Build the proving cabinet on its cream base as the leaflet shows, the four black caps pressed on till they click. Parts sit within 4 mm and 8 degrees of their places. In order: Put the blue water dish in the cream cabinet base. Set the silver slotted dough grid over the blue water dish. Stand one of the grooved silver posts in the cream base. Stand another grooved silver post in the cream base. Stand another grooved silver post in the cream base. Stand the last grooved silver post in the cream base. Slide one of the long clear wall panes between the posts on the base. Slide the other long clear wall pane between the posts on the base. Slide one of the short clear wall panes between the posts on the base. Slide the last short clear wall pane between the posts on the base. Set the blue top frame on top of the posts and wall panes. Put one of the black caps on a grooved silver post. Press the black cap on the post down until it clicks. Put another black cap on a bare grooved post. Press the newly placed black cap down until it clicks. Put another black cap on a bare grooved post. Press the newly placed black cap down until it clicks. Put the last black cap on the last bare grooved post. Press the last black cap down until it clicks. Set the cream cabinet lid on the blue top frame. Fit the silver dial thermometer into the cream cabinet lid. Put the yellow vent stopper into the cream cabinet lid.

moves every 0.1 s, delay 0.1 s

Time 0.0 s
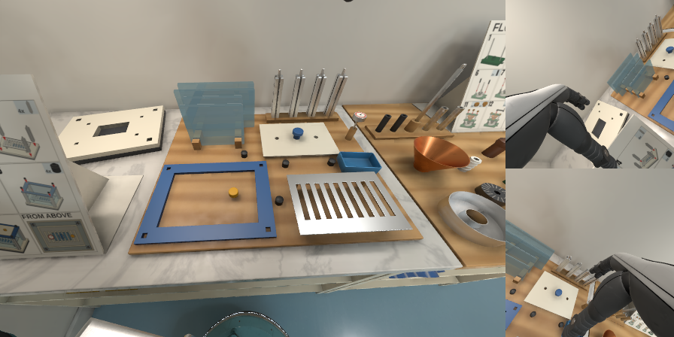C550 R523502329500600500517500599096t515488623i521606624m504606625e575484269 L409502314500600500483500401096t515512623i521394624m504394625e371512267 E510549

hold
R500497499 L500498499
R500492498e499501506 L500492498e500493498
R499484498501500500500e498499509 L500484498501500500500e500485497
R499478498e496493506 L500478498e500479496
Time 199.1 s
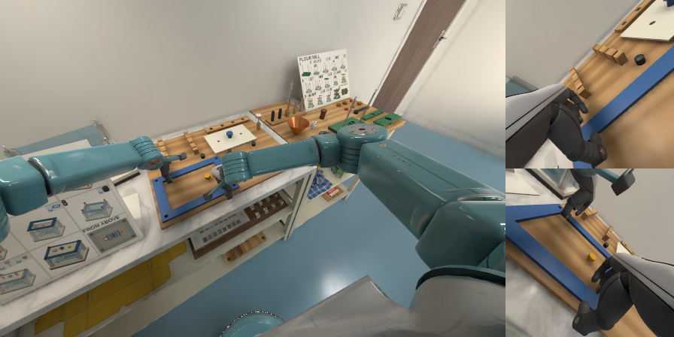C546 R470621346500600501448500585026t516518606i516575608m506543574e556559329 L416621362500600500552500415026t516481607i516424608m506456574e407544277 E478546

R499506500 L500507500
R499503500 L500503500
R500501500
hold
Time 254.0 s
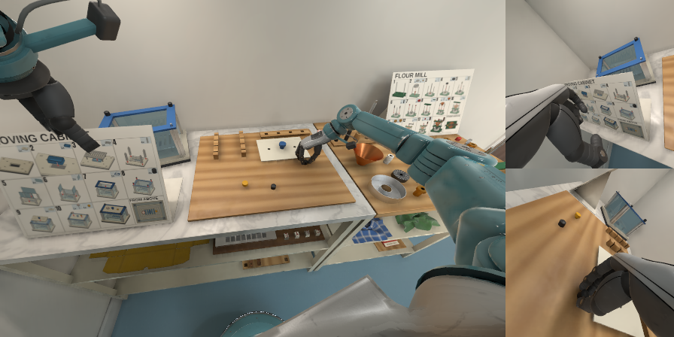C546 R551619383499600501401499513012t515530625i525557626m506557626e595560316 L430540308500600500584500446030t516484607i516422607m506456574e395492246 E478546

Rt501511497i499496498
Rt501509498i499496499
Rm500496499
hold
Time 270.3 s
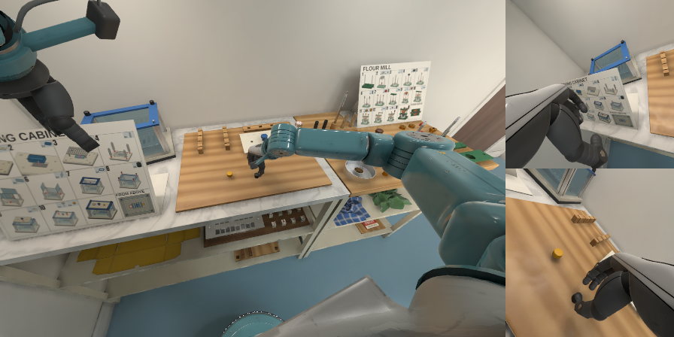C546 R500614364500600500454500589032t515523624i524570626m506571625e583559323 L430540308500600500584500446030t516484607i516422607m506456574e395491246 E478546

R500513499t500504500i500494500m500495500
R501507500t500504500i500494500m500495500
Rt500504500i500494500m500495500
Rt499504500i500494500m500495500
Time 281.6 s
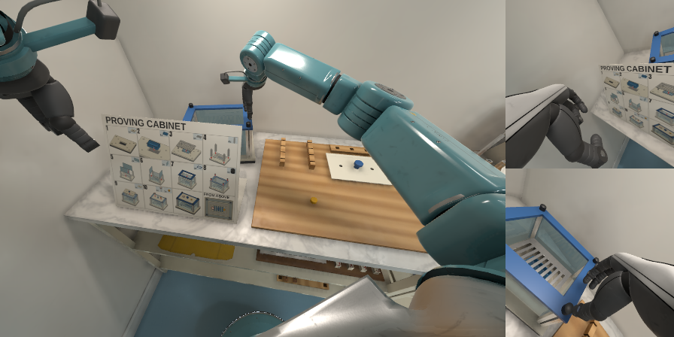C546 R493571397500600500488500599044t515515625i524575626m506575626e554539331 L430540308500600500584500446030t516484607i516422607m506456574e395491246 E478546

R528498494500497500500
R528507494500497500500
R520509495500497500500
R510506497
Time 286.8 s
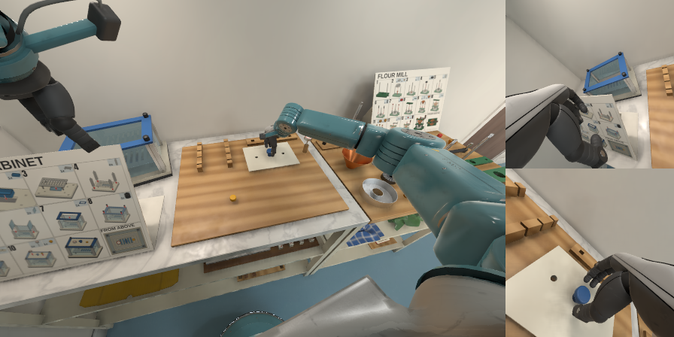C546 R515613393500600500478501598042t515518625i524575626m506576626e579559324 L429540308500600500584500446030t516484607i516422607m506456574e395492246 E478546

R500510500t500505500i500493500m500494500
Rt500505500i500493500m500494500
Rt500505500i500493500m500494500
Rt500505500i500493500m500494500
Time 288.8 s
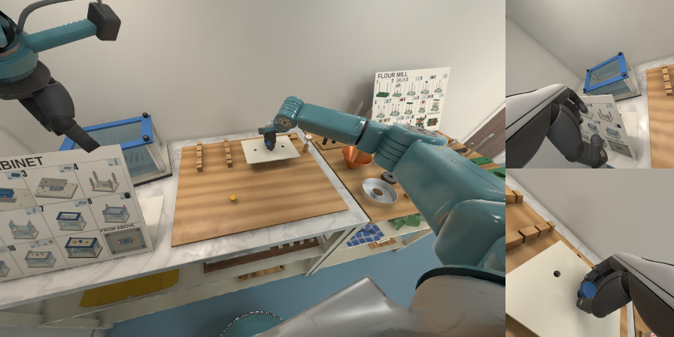C546 R513605393499600500480500598014t515530624i525561626m507558625e578557325 L429540308500600500584500446030t516484607i516422607m506456574e395492246 E478546

R482448503500505500500e481478510
R482448504500506500500
R483449504500506500500
R485455503500505499500
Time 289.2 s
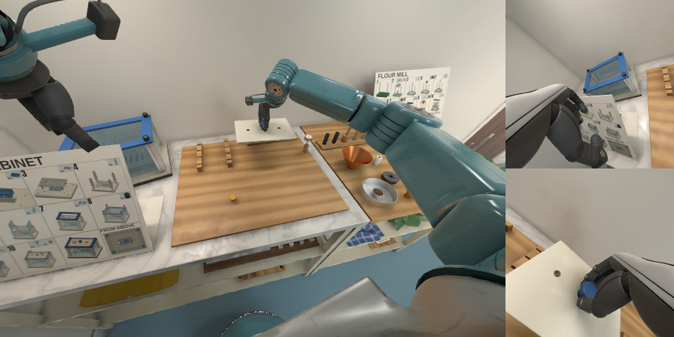C546 R506582395499600500488500599014t515530624i525561626m506558625e571547329 L430540308500600500584500446030t516484607i516422607m506456574e395491246 E478546

R487462502500504500500
R490470502500503500500
R493477501500502500500
R495487501
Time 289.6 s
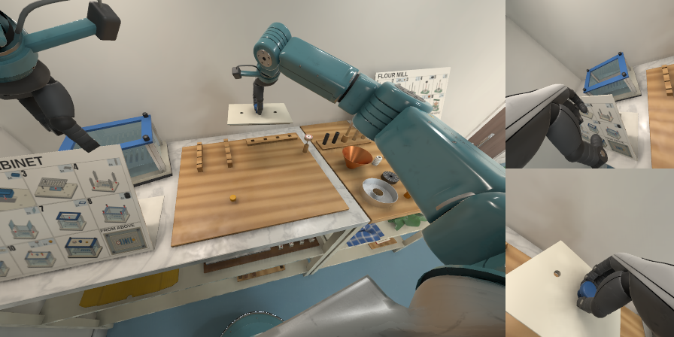C546 R501568396500600500494500600014t515530624i525561626m506558625e562540331 L430540308500600500584500446030t516484607i516422607m506456574e395491246 E478546

R498495500500501500500
hold
hold
R500500500 B500501501
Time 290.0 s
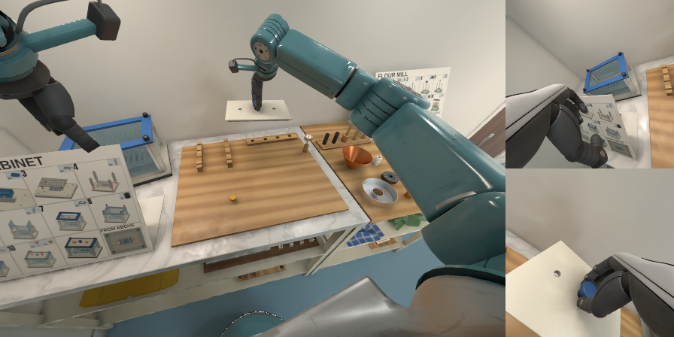C546 R500565396500600499495501600014t515530624i525561626m506558625e560538331 L430540308500600500584500446030t516484607i516422607m506456574e395491246 E478546

B504505508
B510514522
B516524538
B522533551
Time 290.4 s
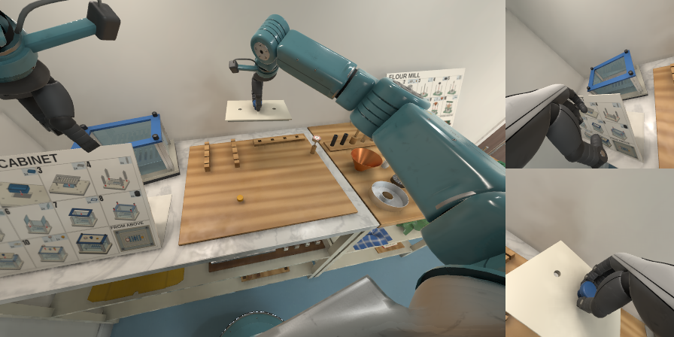C546 R500566396499600499495500600014t515530624i525561626m506558625e562538330 L429540308500600500584500446030t516484607i516422607m506456574e396491247 E478546

B526539561
B528543567
B528544569
B527543566
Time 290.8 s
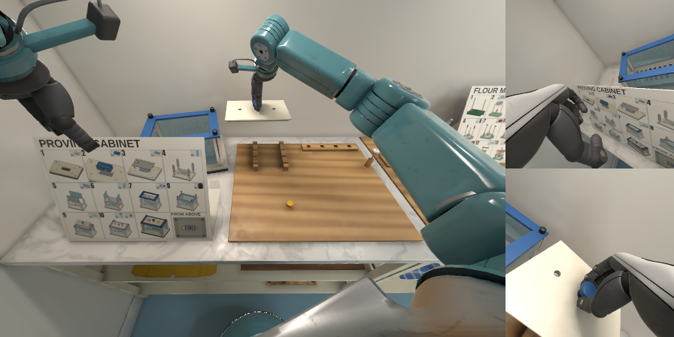C546 R500566396499600499495501600014t515530624i525561626m506558625e566538329 L429540308500600500584500446030t516484607i516422607m506456574e399491248 E478546

B525539560
B521533551
B516524539
B510515524
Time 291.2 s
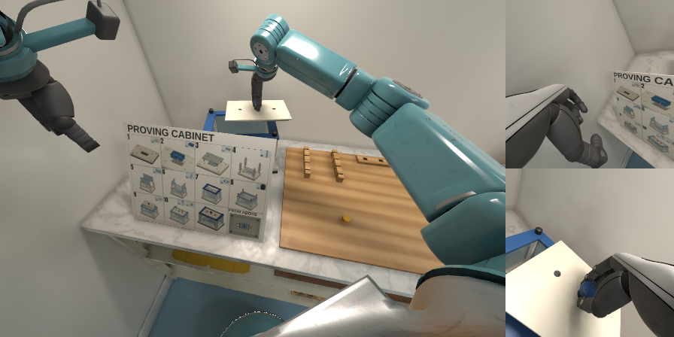C546 R501566396500600499495501600014t515530624i525561626m506558625e564538330 L430540308501600500584499446030t516484607i516422607m506456574e398492247 E478546

hold
hold
hold
hold
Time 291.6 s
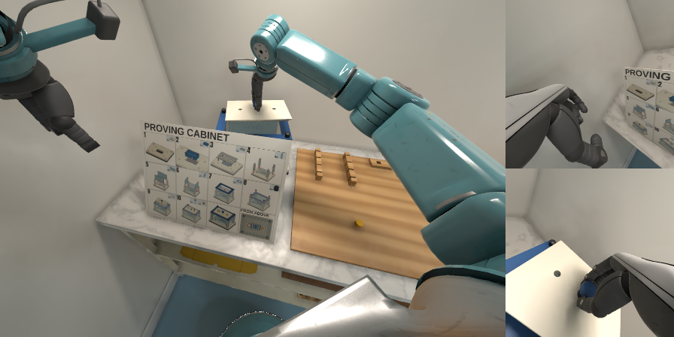C546 R500566396500600500495500600014t515530624i525561626m506558625e559538331 L430540308500600500584500446030t516484607i516422607m506456574e395492246 E478546

hold
hold
hold
hold
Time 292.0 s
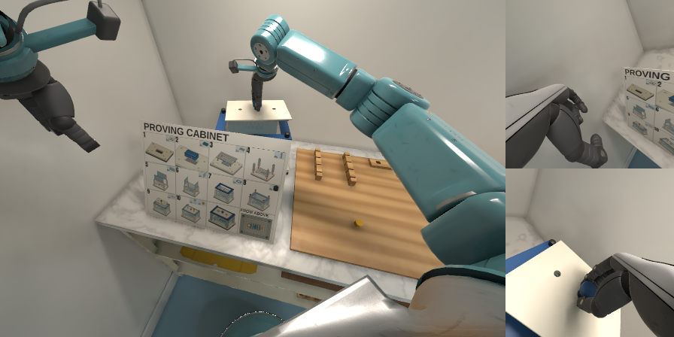C546 R500566396500600499495500600014t515530624i525561626m506558625e560538331 L430540308500600500584500446030t516484607i516422607m506456574e395491246 E478546

hold
R495507501500502500500
R490515502500503500500
R489517502501503499500
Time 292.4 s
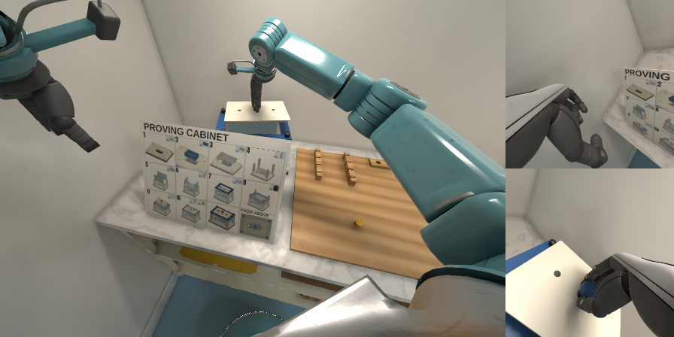C546 R499568396499600499496501600014t515530624i525561626m506558625e559538331 L429540308500600500584500446030t516484607i516422607m506456574e395491246 E478546

R491513501501503499500
R495507500
R499502500500501500500i497484494
R500500500
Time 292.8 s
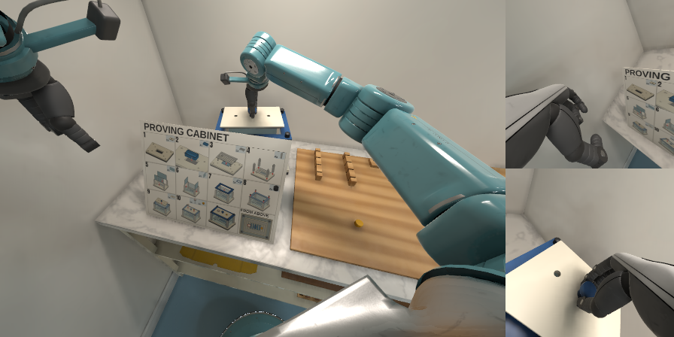C546 R496573396500600500500500600014t515530624i525561626m506558625e555541331 L430540308500600500584500446030t516484607i516422607m506456574e395491246 E478546

hold
hold
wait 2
R501499500
hold
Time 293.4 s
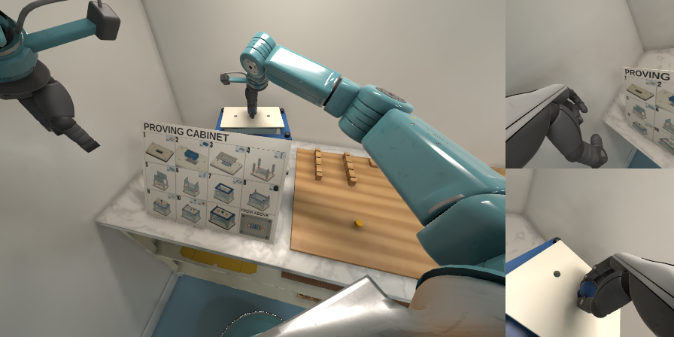C546 R496573396500600500500500600014t515530624i525561626m506558625e555541331 L430540308500600500584500446030t516484607i516422607m506456574e395491246 E478546

hold
hold
R500503500501502500500
R500506500501503499500
R500508500501502499500
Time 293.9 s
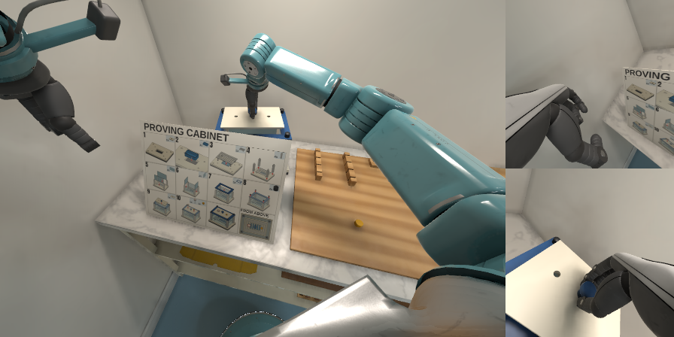C546 R496574397501600501502499600014t515530624i525561626m506558625e556541331 L430540308500600500584500446030t516484607i516422607m506456574e395491246 E478546

R500507500
R500505500
R500502500
hold
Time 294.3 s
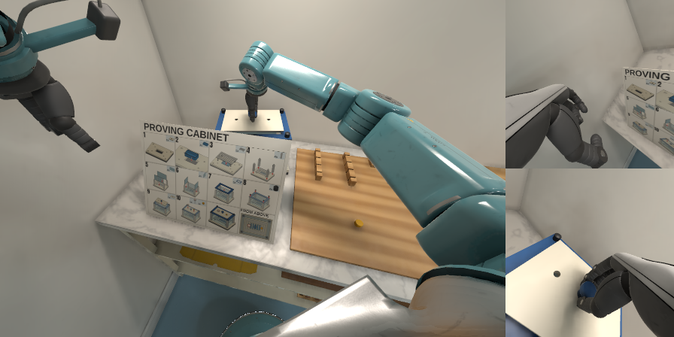C546 R496576397501600502503498600014t515530624i525561626m506558625e555543331 L430540308500600500584500446030t516484607i516422607m506456574e395491246 E478546

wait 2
R500500500
R500501500
R500502500
R500503500
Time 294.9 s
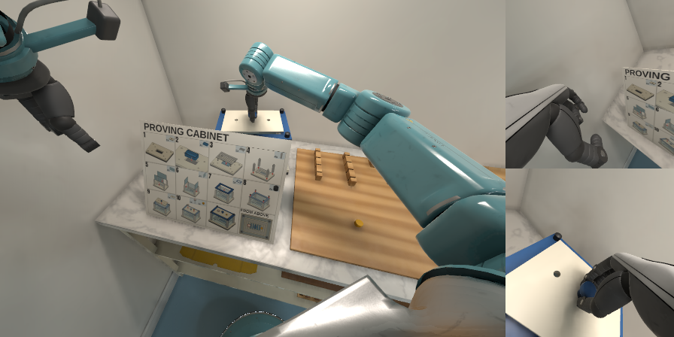C546 R496577397501600502503498600014t515530624i525561626m506558625e555543331 L430540308500600500584500446030t516484607i516422607m506456574e395491246 E478546

R501505500
R500505500500501500500
R500504500
hold
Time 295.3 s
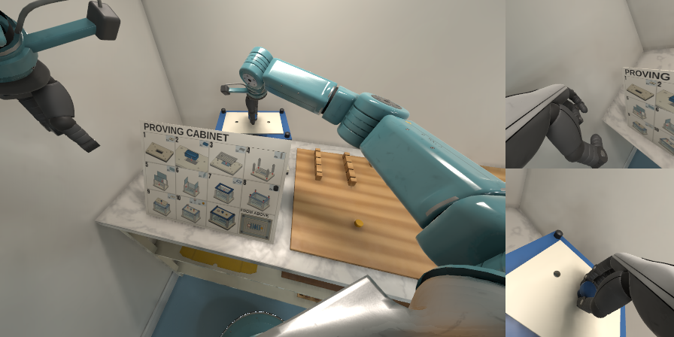C546 R496579397501600501504499600014t515530624i525561626m506558625e556544331 L430540308500600500584500446030t516484607i516422607m506456574e395491246 E478546

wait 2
Rt502513496i498492497m500495498
Rt499500500i500499500m500499500
Rt500499500i500501500m500501500
Rt500499500i500501500m500502500
Rt500499500i500502500m500502500
Rt500498500i500502500m500503500
Rt500493500i500509500m500510500
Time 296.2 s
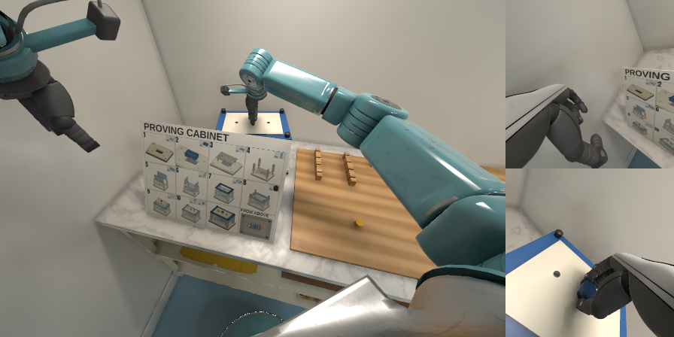C546 R496579397501600501504499600019t515528624i526563626m506561625e556544331 L430540308500600500584500446030t516484607i516422607m506456574e395492246 E478546

Rt500492500i499508499
Rt500496500i499505499m500506500
Rt500501500i499500500
hold
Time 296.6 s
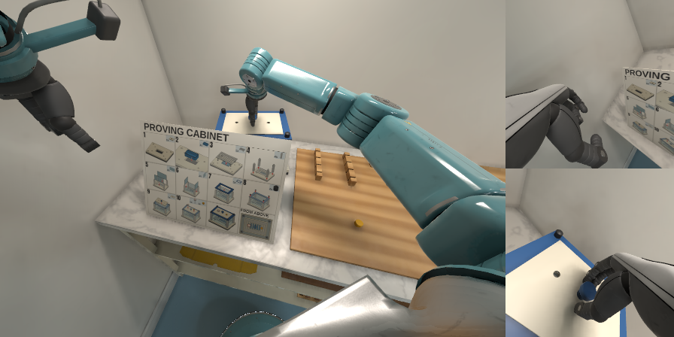C546 R496579397501600501504498600033t515522624i524570625m506570625e555544331 L430540308500600500584500446030t516484607i516422607m506456574e395492246 E478546

hold
Rt500501500
hold
R500493500t500495500i500506500m500506500
R500481500t500491500i500510500m500510500
R505473502500498500500
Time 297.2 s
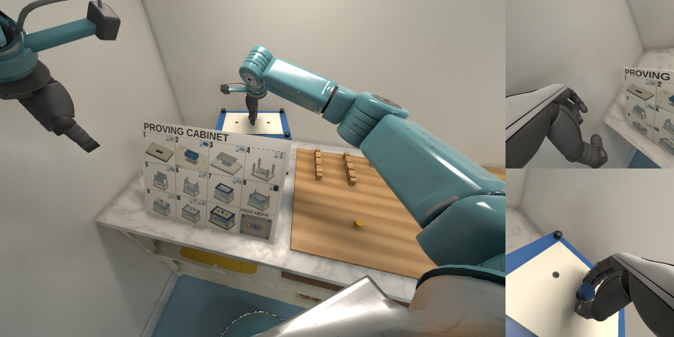C546 R496577397501600501503498600037t515521624i524573626m506573625e555544331 L430540308500600500584500446030t516484607i516422607m506456574e395491246 E478546

R515473506499495500500
R522481509499493500500
R524494510500492500500e521496498
R518502508501493500500
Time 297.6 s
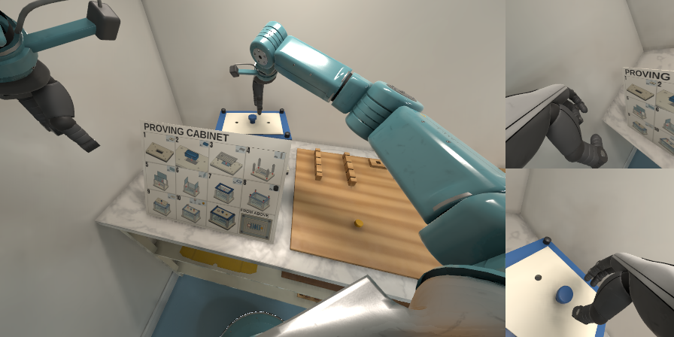C546 R503568399501600501496499600050t515515624i524580626m506579625e558539331 L430540308500600500584500446030t516484607i516422607m506456574e395491246 E478546

R509502504
hold
hold
B499498497
B496492488
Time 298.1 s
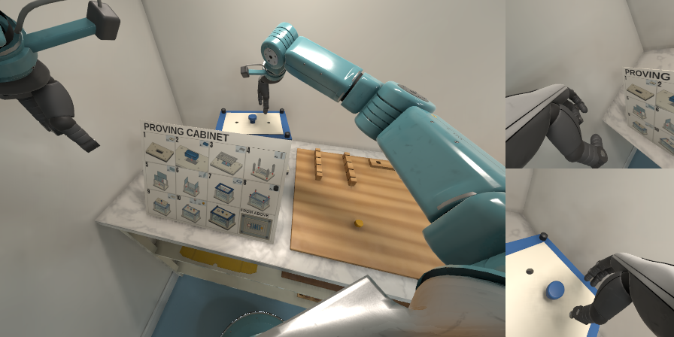C546 R506569401501600502491498600050t515515624i524580626m506580625e563539331 L430540308500600500584500446030t516484607i516422607m506456574e396491246 E478546

B491484474
B486476461
B482469450
B478464441
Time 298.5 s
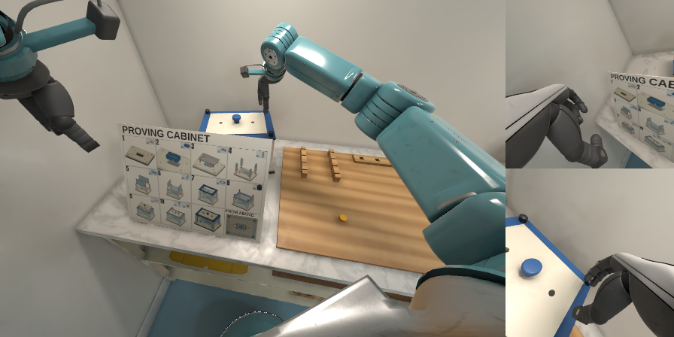C546 R506569401501600502491498600050t515515624i524580626m506580625e564539331 L430540308501600500584499446030t516484607i516422607m506456574e396491246 E478546

B475460434
B473457429
B472455427
B472455427
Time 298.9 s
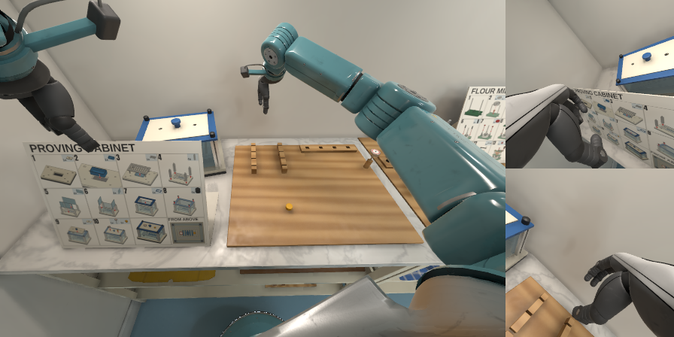C546 R506569401501600502491498600050t515515624i524580626m506580625e563539331 L430540308500600500584500446030t516484607i516422607m506456574e396491246 E478546

B474458430
B476461435
B479465443
B482471452
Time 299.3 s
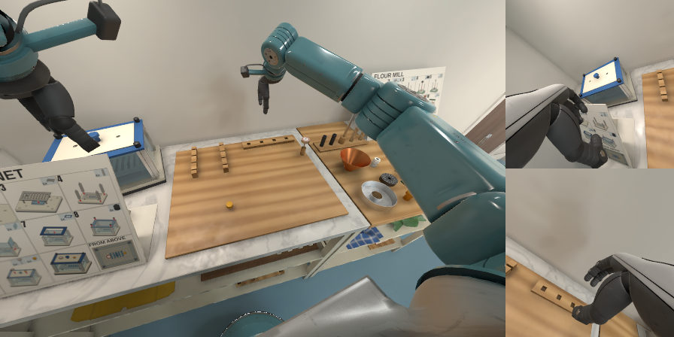C546 R506569401501600502491498600050t515515624i524580626m506580625e563539331 L429540308500600500584500446030t516484607i516422607m506456574e395491246 E478546

B487478463
B492486476
B497494489
hold
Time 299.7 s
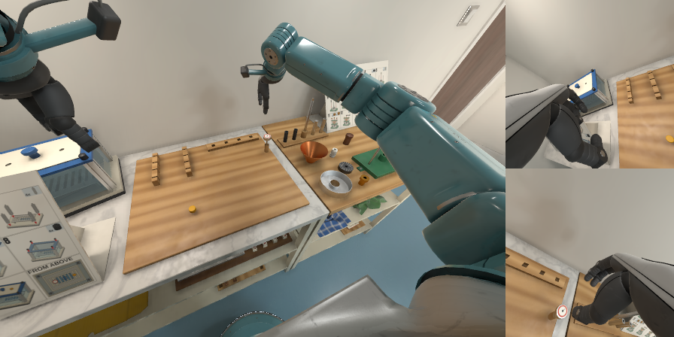C546 R506569401501600502491498600050t515515624i524580626m506580625e563539331 L429540308500600500584500446030t516484607i516422607m506456574e395491246 E478546

hold
hold
hold
R502512501
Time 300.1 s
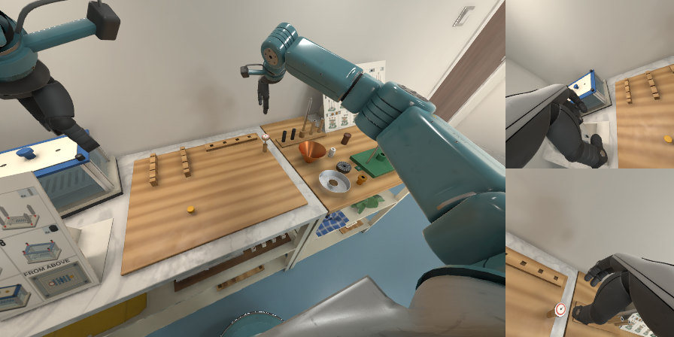C546 R506569401501600502491498600050t515515624i524580626m506580625e563539331 L430540308500600500584500446030t516484607i516422607m506456574e396491246 E478546

R503525502500499500500
R505537503499498501500
R506542503499498501500
R505540502499498500500
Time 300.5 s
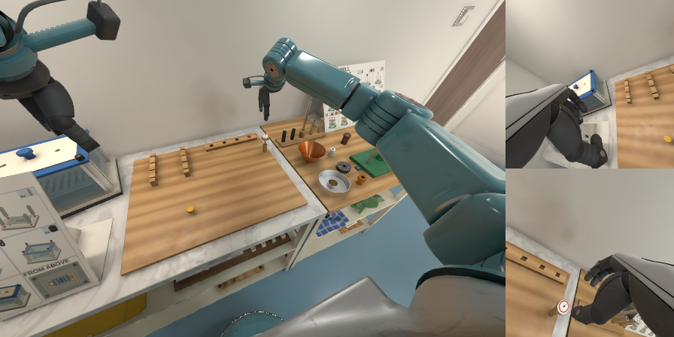C546 R508578402501600501490499599050t515515624i524580626m506580625e565544330 L430540308500600500584500446030t516484607i516422607m506456574e395491246 E478546

R504534502500498500500
R504526502
R503519501500499501500
R501510501
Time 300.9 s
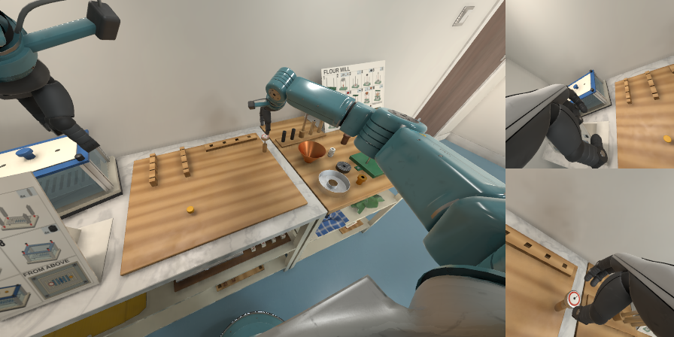C546 R509593403500600501487500599050t515515624i524580626m506580625e567551329 L430540308500600500584500446030t516484607i516422607m506456574e395491246 E478546

hold
hold
R500500499
hold
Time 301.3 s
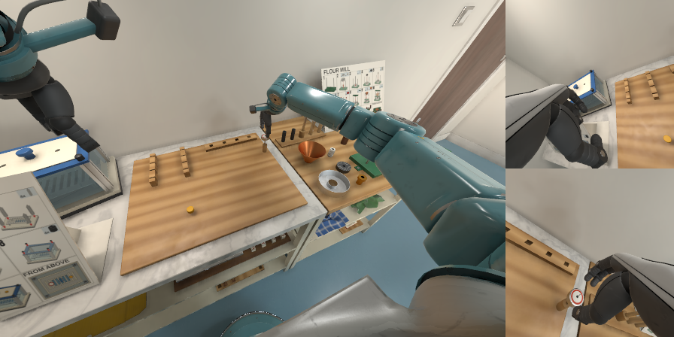C546 R510595403500600500487500599050t515515624i524580626m506580625e567552329 L430540308500600500584500446030t516484607i516422607m506456574e395491246 E478546

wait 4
R499500501
hold
R499500500
hold
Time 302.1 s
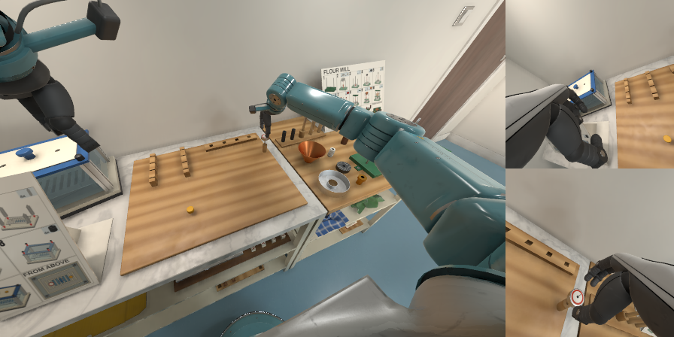C546 R509595403500600500487500599050t515515624i524580626m506580625e567552329 L430540308500600500584500446030t516484607i516422607m506456574e395491246 E478546

hold
R500508500
R500516500499500499500t500504500i499497500m500497500e499503499
R500518500t500506500i499495500m500495500
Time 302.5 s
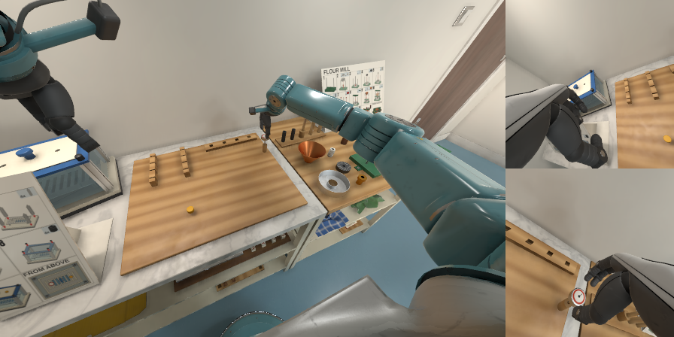C546 R509597403500600500487500599050t515515624i524580626m506579625e567553329 L430540308500600500584500446030t516484607i516422607m506456574e395491246 E478546

R500513501i500495500m500495500
R500508500t500504500i500495500m500495500
Rt500504500i500495500m500495500
Ri500494500m500495500
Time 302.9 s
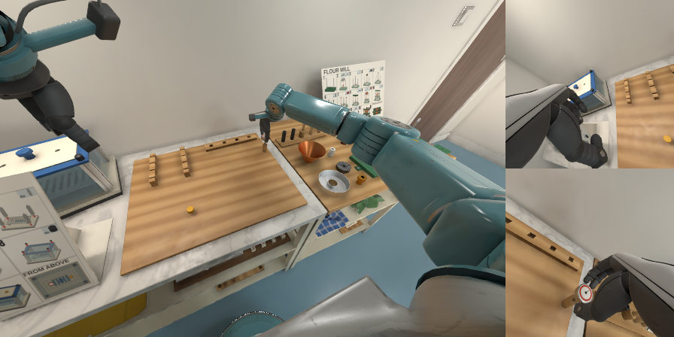C546 R509602403500600499487501599037t515521624i524573626m506573625e566555329 L430540308500600500584500446030t516484607i516422607m506456574e395491246 E478546

Rt500503500i500494500m500495500
Rt500504500i500494500m500495500
Ri500494500m500495500
Rt500499500i500499500m500498500
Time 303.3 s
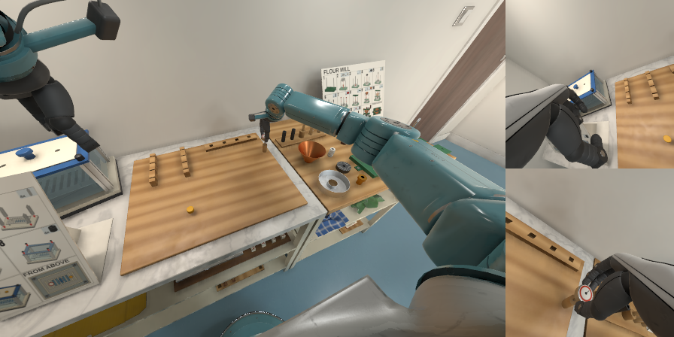C546 R509602403500600500487501599029t515523624i524567626m506567625e566555329 L430540308500600500584500446030t516484607i516422607m506456574e395491246 E478546

Rt500507499i499496499m500498499
Rt501515497i499493498m500495498
Rt502520495i499491497m500493497
R500498500
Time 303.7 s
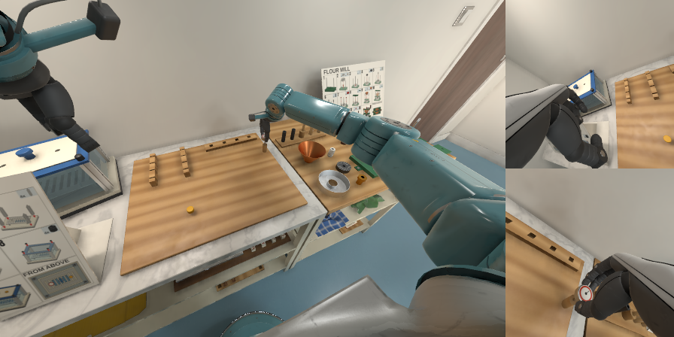C546 R509602403500600499487501599027t515524624i524566626m506566625e566555329 L430540308500600500584500446030t516484607i516422607m506456574e395491246 E478546

R500489500t502519495i498489497m500491497
R500477500
R499464500
R496456499
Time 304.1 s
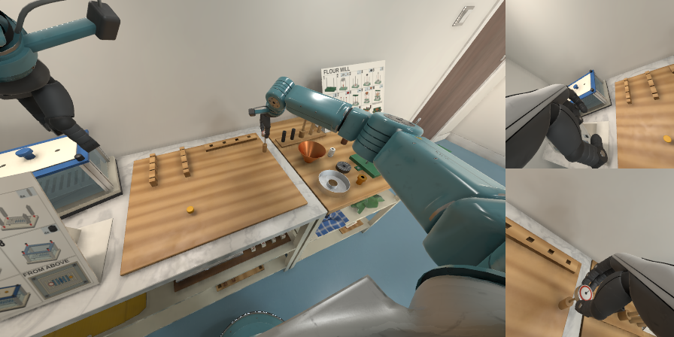C546 R509596403500600499487501599026t515525624i524566626m507566625e566553329 L430540308500600500584500446030t516484607i516422607m506456574e395491246 E478546

R489453497500498500500
R482453494500496500500e488476504
R477454493500495500500e484475504
R474455492500494500500
